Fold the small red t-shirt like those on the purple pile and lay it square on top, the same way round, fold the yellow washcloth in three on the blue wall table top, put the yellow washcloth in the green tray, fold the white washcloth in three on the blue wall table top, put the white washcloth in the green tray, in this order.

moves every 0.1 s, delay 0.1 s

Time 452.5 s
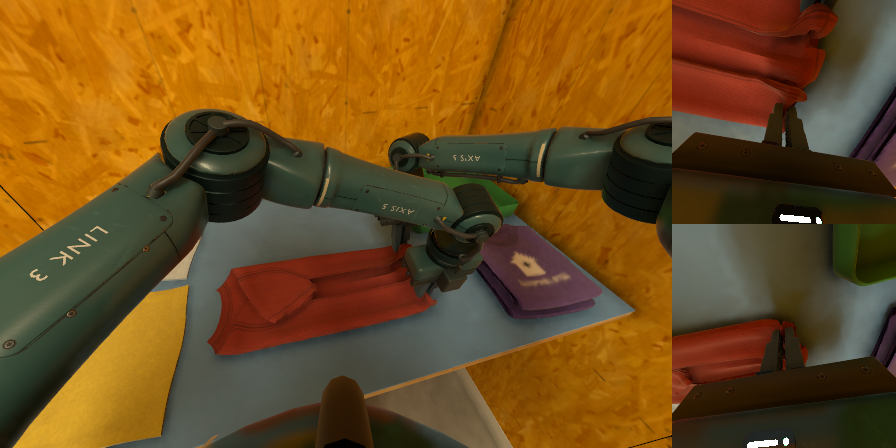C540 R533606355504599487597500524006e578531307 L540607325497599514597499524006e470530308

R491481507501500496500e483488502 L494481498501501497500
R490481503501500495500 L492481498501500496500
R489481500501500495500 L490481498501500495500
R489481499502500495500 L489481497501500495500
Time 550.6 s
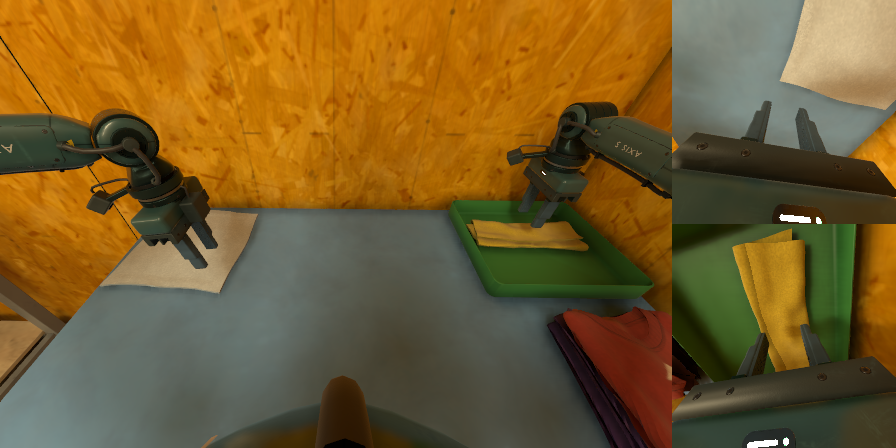C540 R607594367502600500503500600046e606541292 L442588330514599500503500600036e380519279

R458487485500501503496 L512505509
R453495485500501504500 L512505509
R452498486500501503500 L512505509
R452500486500501503500 L512505509
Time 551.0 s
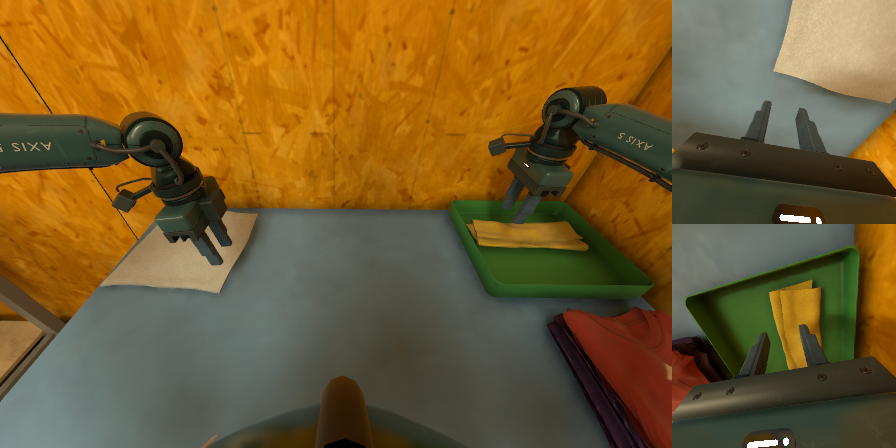C540 R590588361498600501504499600042e611539288 L447590334514599499504500600036e384518284

R451500487500501503497 L512505509500501500500
R452501488500500503500 L512505509
R452502489500500503500e492500508 L512505509
R453504489e491499508 L512506509
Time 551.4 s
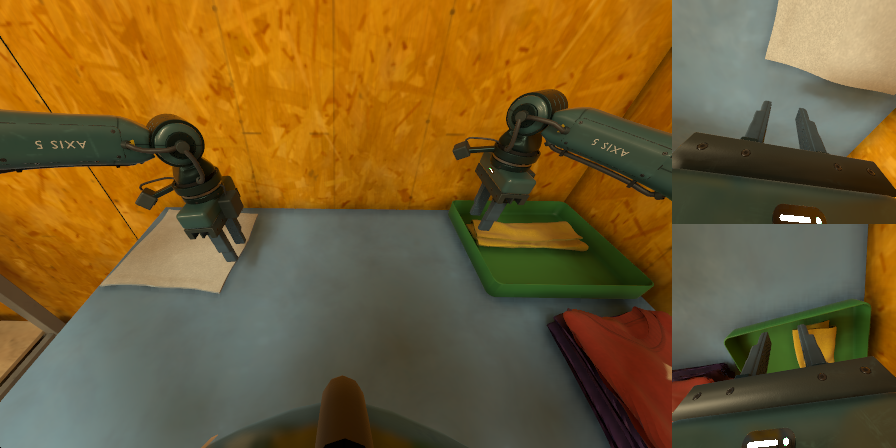C540 R570588356495600501505499600039e610540289 L452592338514599499505500600036e389518289

R452505489499501502500 L512505509
R452506490499500502500 L512505510
R453507491500500502497 L512505510501501500500
R453509491501500502500 L512505509
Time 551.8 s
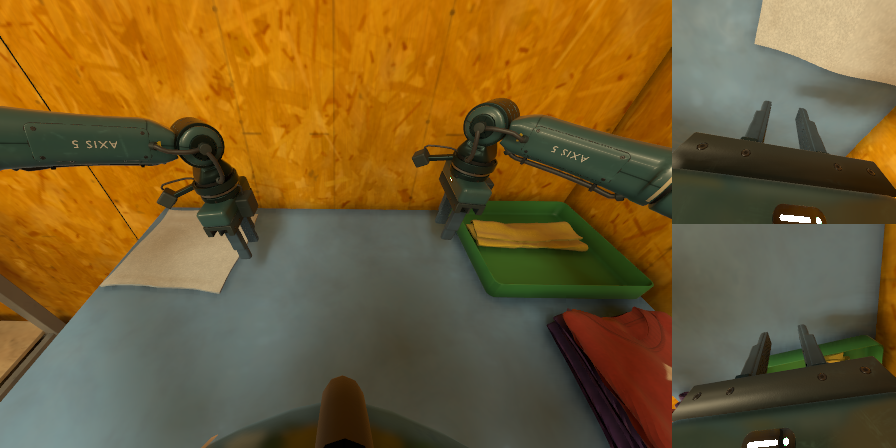C540 R550590351492600500505500600039e605540294 L457594342514599499505500600036e394519294

R452510491500501502500 L512505509
R452511491500501502500 L512505509
R454513492 L511505509e513500509
R460512494500500502500 L510505508500501500500e513499508
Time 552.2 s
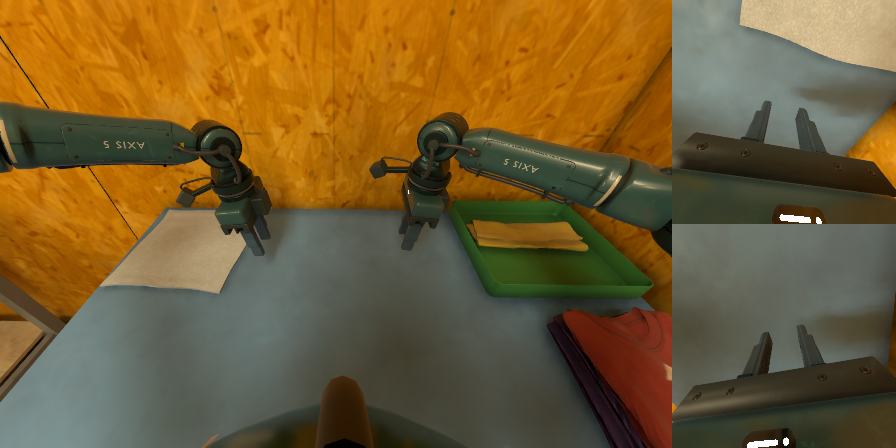C540 R531595347490599501506500600036e597542299 L462597345514599500506500600036e399520298

R466510495 L508504507e511500507
R475508497 L507503505e507502505
R482506498 L505502503
R491504499
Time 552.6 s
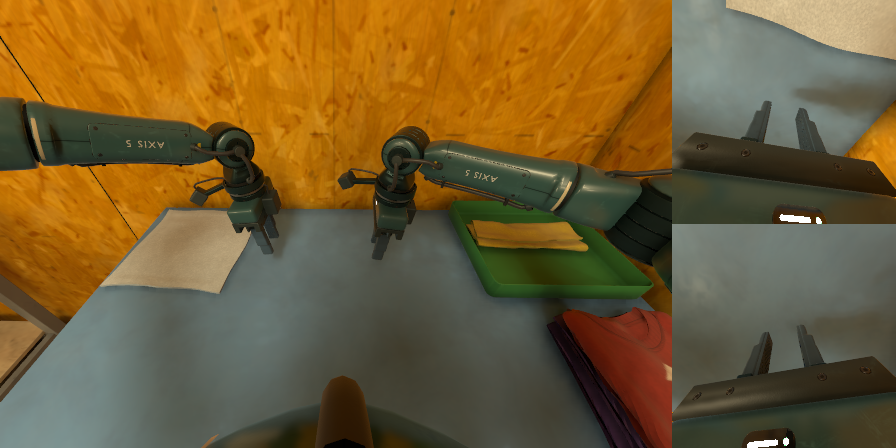C540 R518599346489599500506500600036e588545304 L465598348514599499507500600036e403520301

R497501499501500501500 L501500501
R500500500
hold
hold
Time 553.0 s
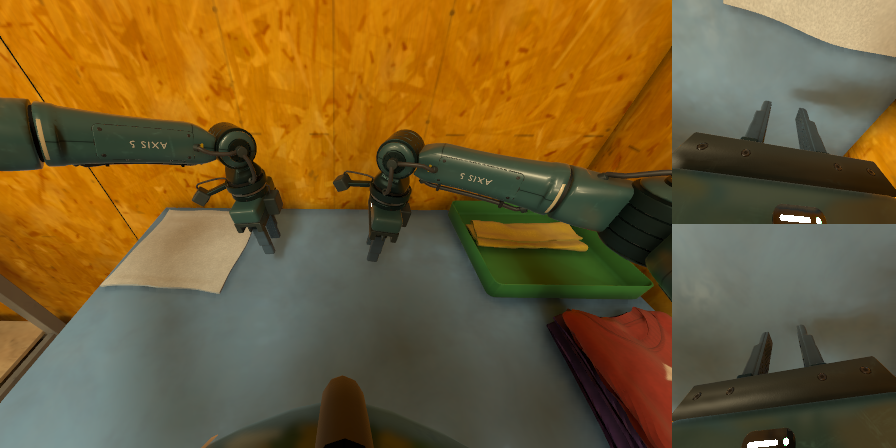C540 R516600345488599501506500600036e587545304 L465598348514599499507500600036e404521301

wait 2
B499503500
B499508500
B498512500
B498516500
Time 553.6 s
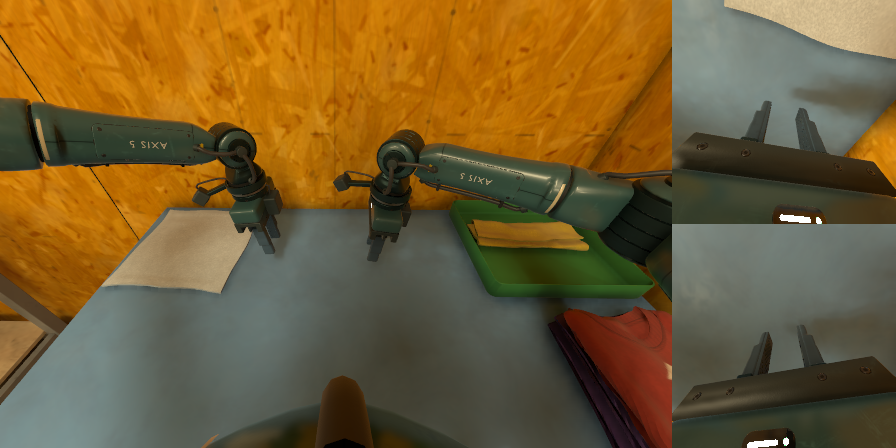C540 R516600345487599501506500600036e587545304 L465598348514599499507500600036e403521301

B497519499
B496523499
B495526499
B495530499
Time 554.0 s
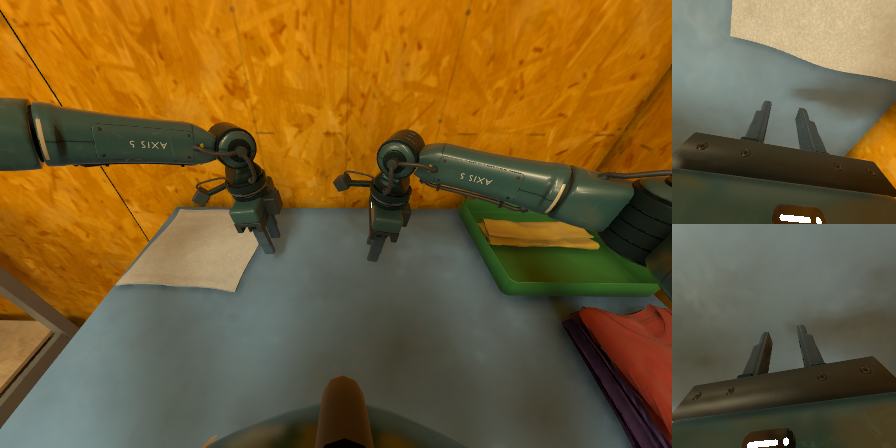C540 R516600345488599501506500600036e587545304 L465598348514599499507500600036e404521301

B495533499
B494535499
B494536499
B494538499
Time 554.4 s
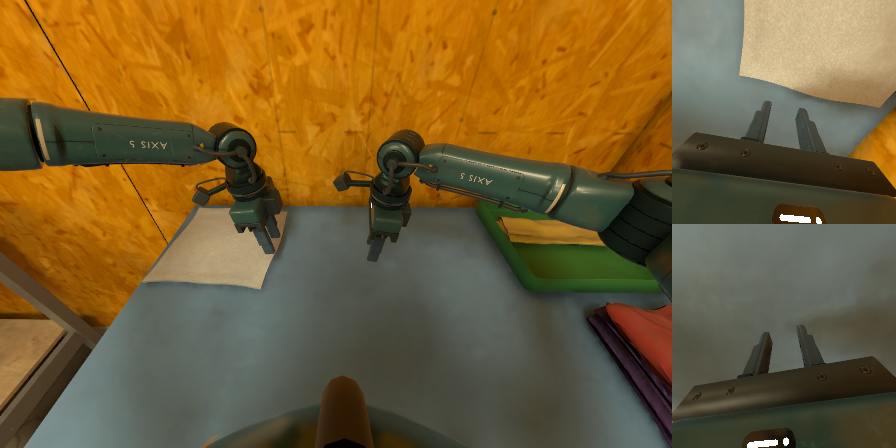C540 R516600345488599501506500600036e587545304 L465598348514599499507500600036e404521301

B494539499
L500500500 B493540499
B493540499
B493540499
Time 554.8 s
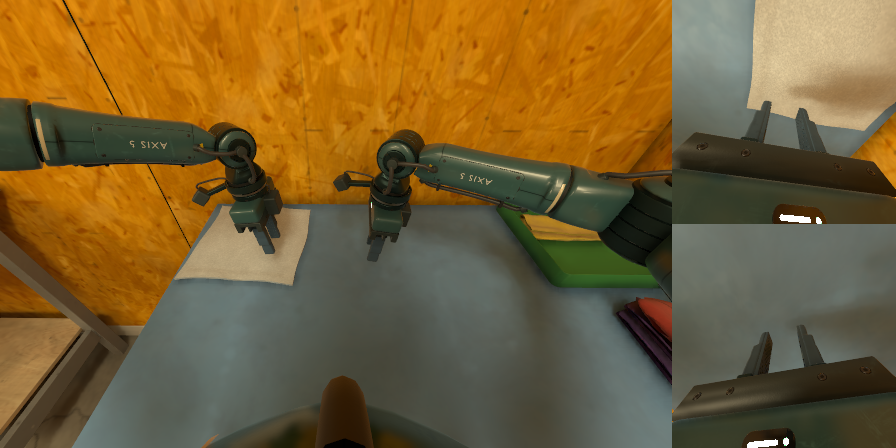C540 R516600345488599501506500600036e587545304 L465598348514599499507500600036e404521301

B494540499
B494539499
B494537499
B494536499
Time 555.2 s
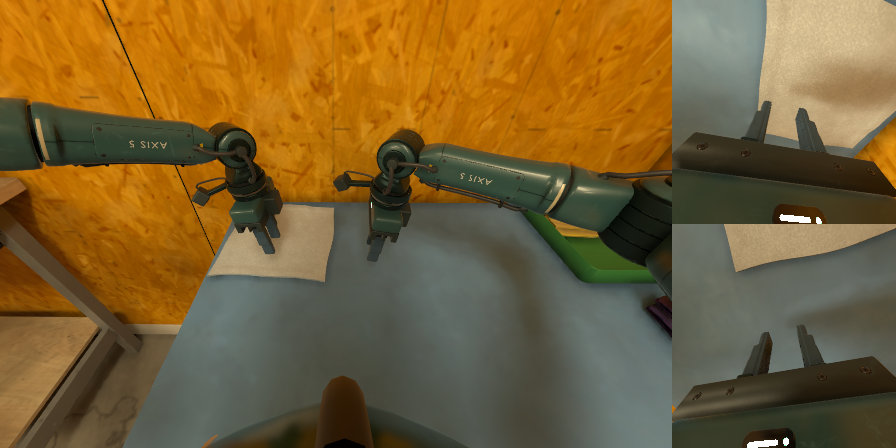C540 R516599345488599501506500600036e587545304 L465598348514599499507500600036e404521301

B494534500
B495531500
B495528499
B496525499
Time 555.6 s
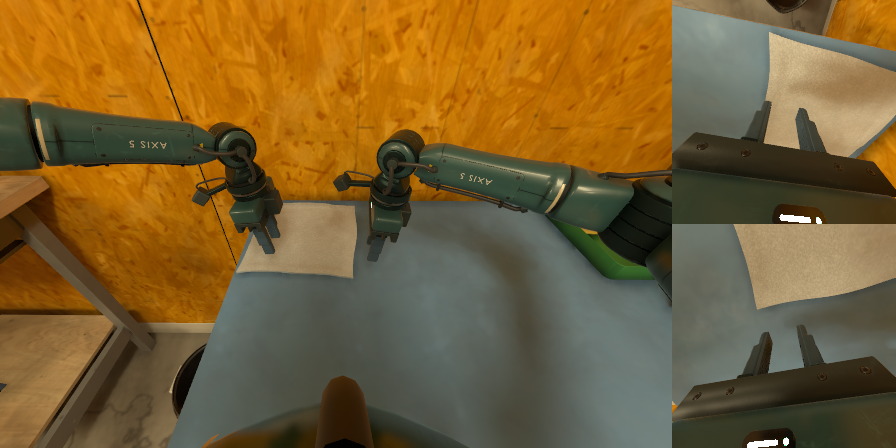C540 R516599345488599501506500600036e587545304 L465598348514599499507500600036e404521301

B496522499
B497518500
B498514500
B498510500
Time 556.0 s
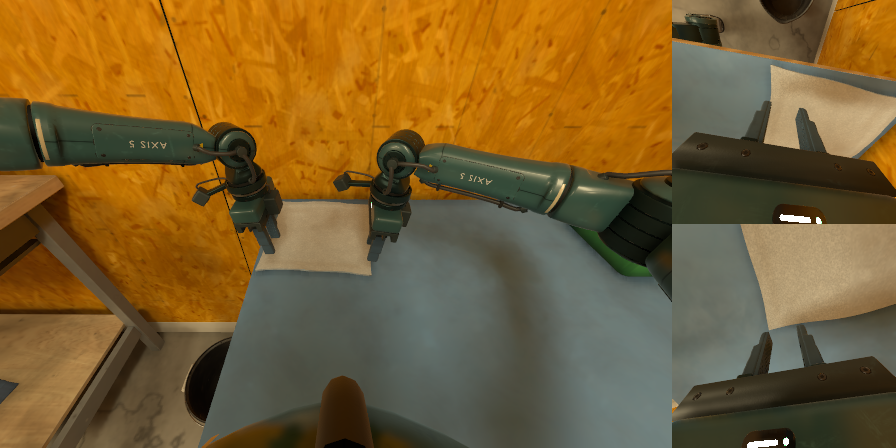C540 R516599345488599501506500600036e587545304 L465598348514599499507500600036e404521301

B499507500
hold
hold
hold
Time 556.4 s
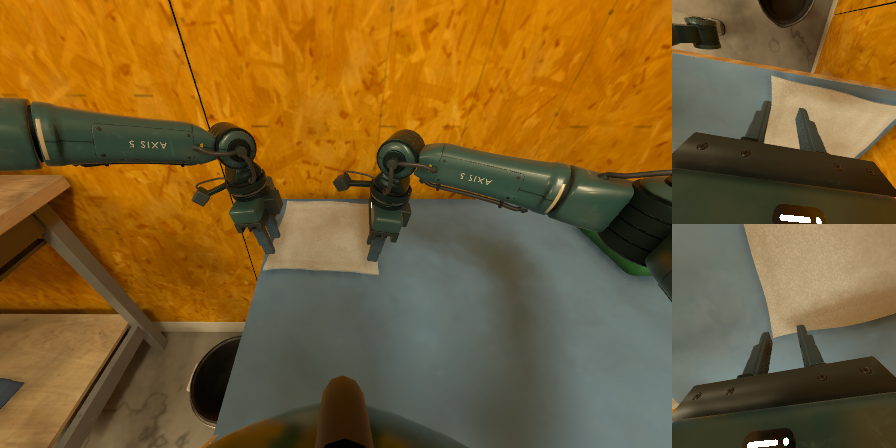C540 R516599345488599501506499600036e587545305 L465598348514599499507500600036e404521301

hold
hold
R500506500 L500506500
R500511500 L500513501
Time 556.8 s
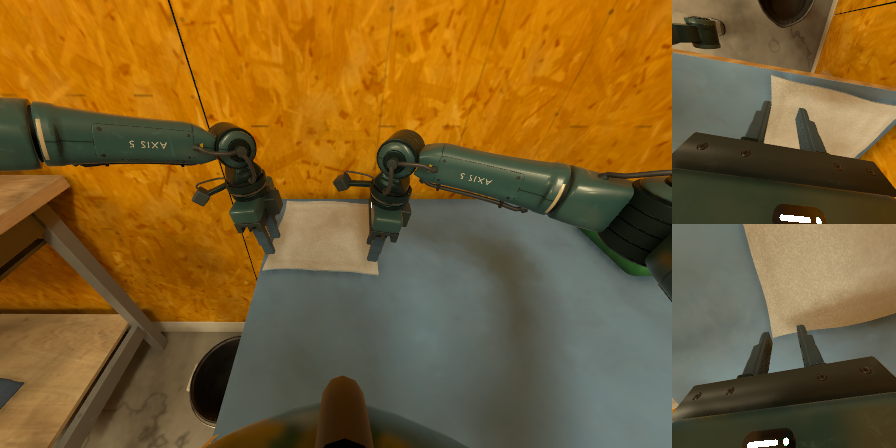C540 R516600345488599501506500600036e587545304 L465598348514599499507500600036e404521301

R499516500500500501500 L500519501
R498517500 L500520501
R499517500 L500519501
R499514500 L500517501
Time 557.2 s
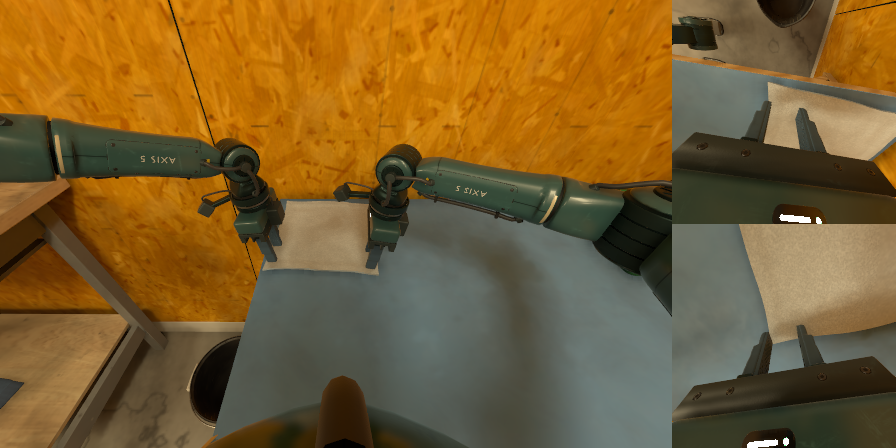C540 R516606345487599501507500600036e587548304 L465606349514599499507500600036e404524302

R500511500 L500513500
R500508500 L500509500
R500505500 L500505500
R500503500500500500497 L500503500500500500497
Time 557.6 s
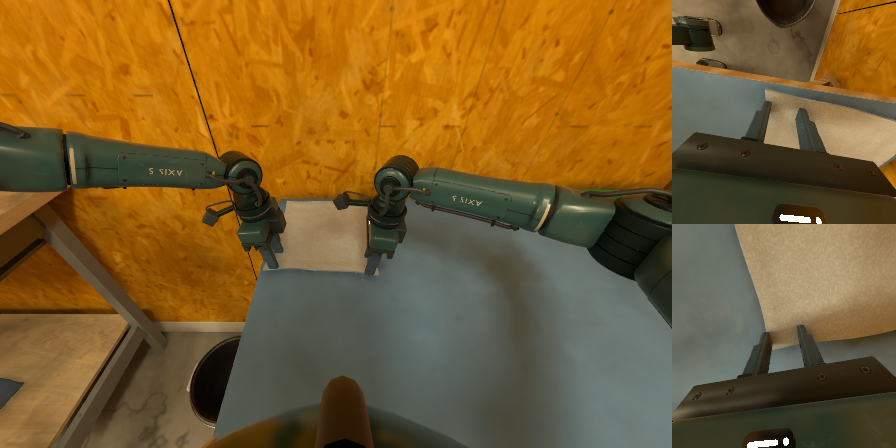C540 R516610345487599501506499600036e586551304 L465611349514599499507500600036e405527304

L500502500
hold
hold
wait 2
R500502501499501500494 L500502502500500500494
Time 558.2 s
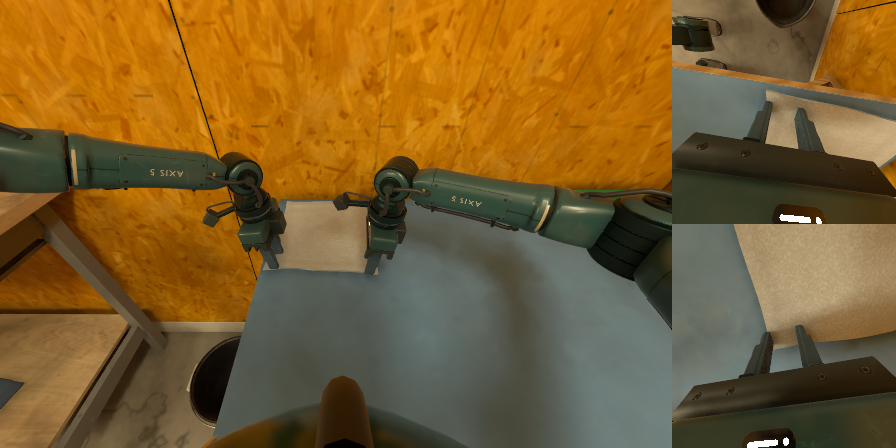C540 R516610346487599502506499600033e586551304 L465611349514599500507500600033e405527304

R500502503499501500490 L500502503500500500490
R500502504 L501502504
R501502504500500500492 L500502503499500500492
R501502504 L500502504
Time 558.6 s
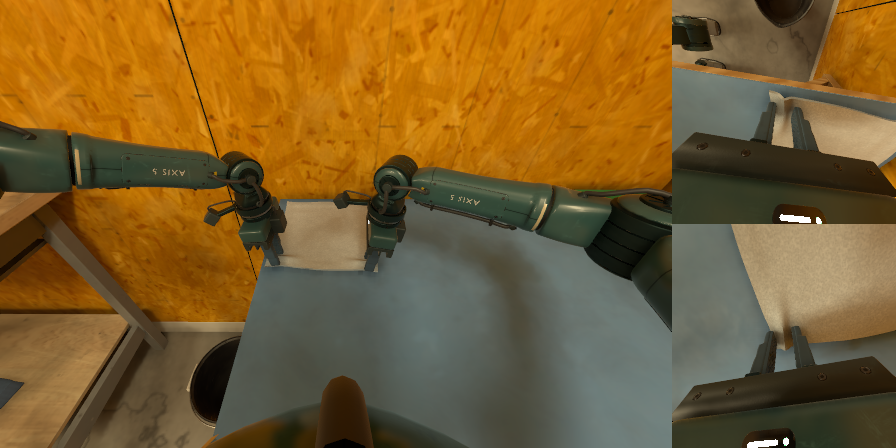C540 R516610347487599501507500600019e586551305 L466611350514599500507499600019e406527304

R500502503500500500493 L500502503500500500492
R500502504500500500493 L500502504500500500493
R500502504 L500502503500500500495
R500502503500500500495 L500502503
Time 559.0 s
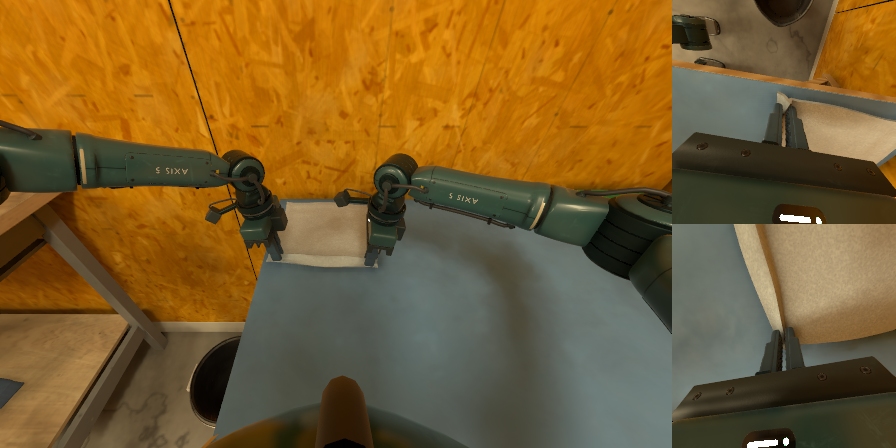C540 R516610348487599501507500600006e585551305 L466611352514599499507500600007e406528305

R500502502
hold
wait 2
R501499499 L500498500
R501495497 L500495498
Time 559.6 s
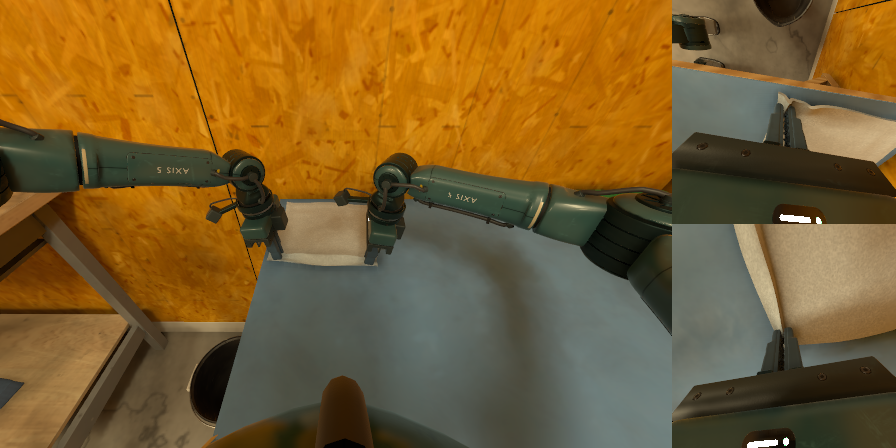C540 R516610349487599501507500600004e585551305 L466611352514599499507500600004e407528305

R502495494 L501495494
R503496490 L503496489
R506498484 L506498484
R509498478 L509499479e498491497
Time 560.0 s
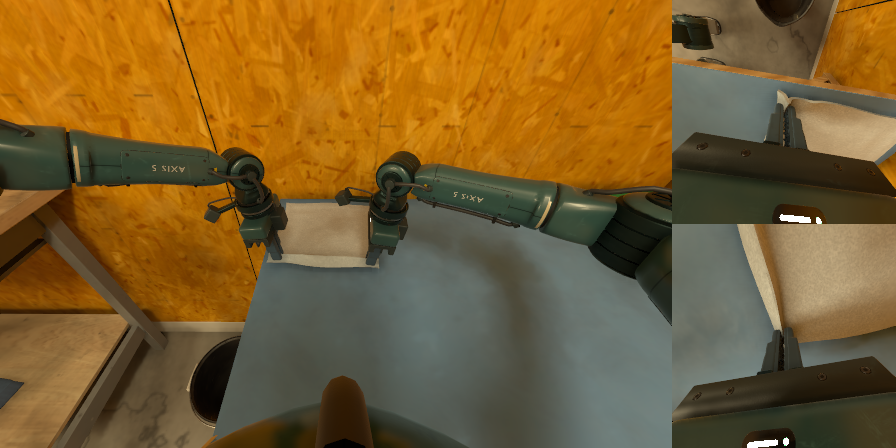C540 R517609346486599502507499600004e587550304 L466609349514599500507499600004e406527304

R511499475 L511499475
R511500475 L511499475
R511501476 L510500476
R510500476 L510501476
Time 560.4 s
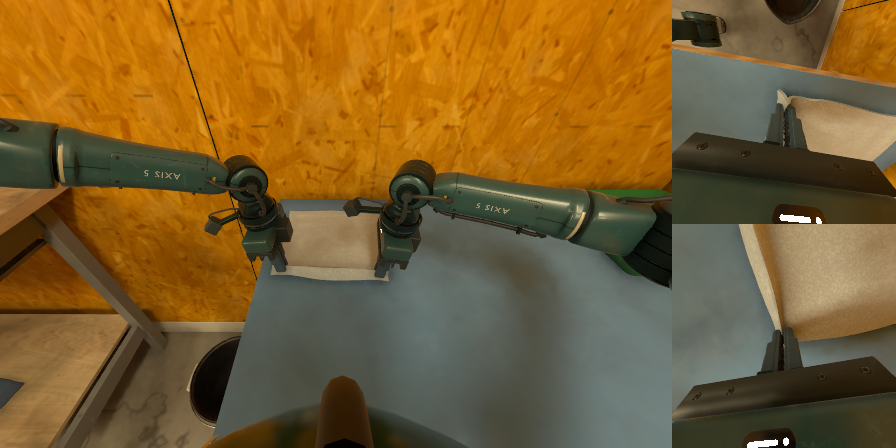C540 R521608337486599502507499600004e594550300 L470609340514599500507499600004e405523303

R510500476 L510501477
R510500476 L510500477
R509501477 L509500477
R508500477 L508500476
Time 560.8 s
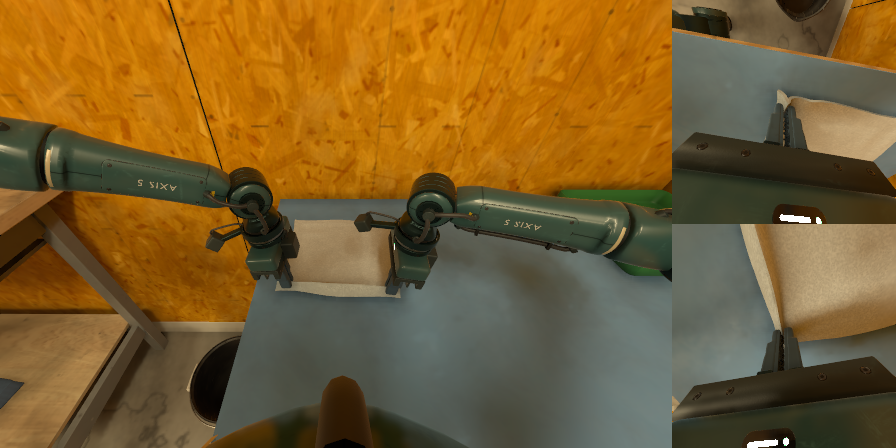C540 R525608327486599502507499600004e601550295 L475609330514599500507499600004e405522302

R506500476 L506500476e503493499
R505500475 L505500475
R504500475 L504500475
R502500476 L502501475
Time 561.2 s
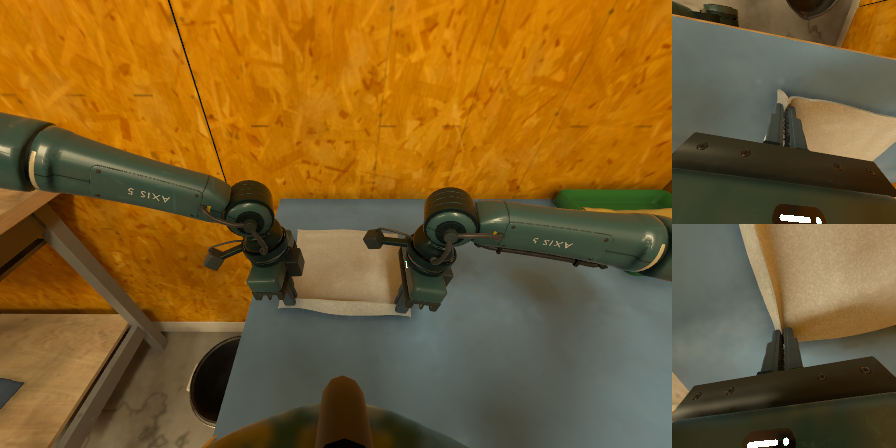C540 R528608317486599502507499600004e606550291 L477609320514599500507499600004e406519302

R501501479 L501501479
R499501482 L500501483
R499501487 L499500487499500501500
R499501490 L499500490
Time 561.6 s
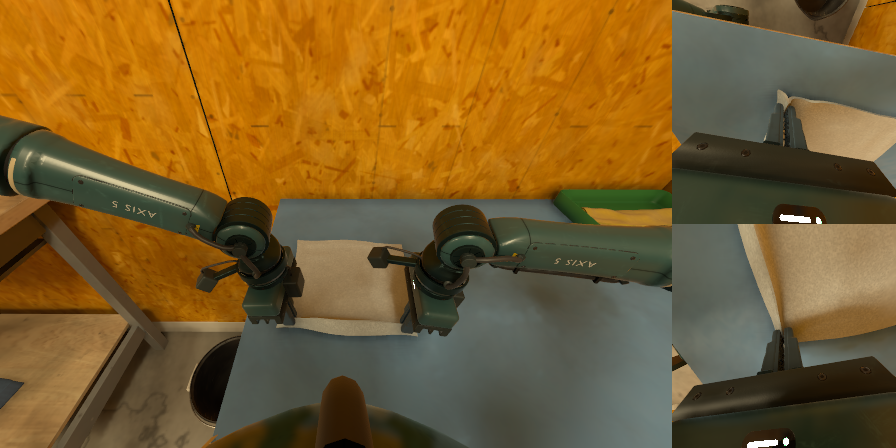C540 R528608308486599502507499600004e609551289 L478609311514599500507499600004e405518301

hold
R500500498 L500501498
hold
hold
R500498501499500500500 L500498501499500500500
